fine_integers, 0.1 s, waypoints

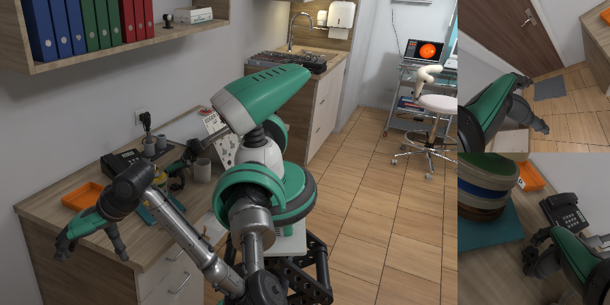R 437 -328 20, 1 1 -100, 100 0 1, 55, tips 15 12 124, 24 82 126, 6 82 126, -10 41 64, -22 40 57. L 354 480 373, 0 0 -100, -100 0 0, 96, tips 15 12 123, 21 -106 124, 4 -106 125, -13 -107 122, -28 -104 102. Base. Camera 12 1020 914, 12 -88 -46, -99 -15 3
43709,-32845,1974,-22232,-22195,-130,5472,1460,1194,12449,2398,8153,12575,603,8179,12572,-962,4064,6406,-2196,4011,5722,35387,47962,37303,22206,-22217,8,9600,1502,1199,12308,2111,-10566,12424,399,-10619,12530,-1256,-10691,12154,-2816,-10437,10222,0,0,0

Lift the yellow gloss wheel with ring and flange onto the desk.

43726,-32840,3130,-22235,-22194,-132,5460,1471,1158,12452,2397,8083,12574,599,8097,12567,-962,4036,6540,-2087,3940,5935,35413,47981,37277,22209,-22215,13,9600,1501,1199,12308,2112,-10566,12424,399,-10619,12530,-1256,-10691,12154,-2816,-10436,10222,-25,-17,-7
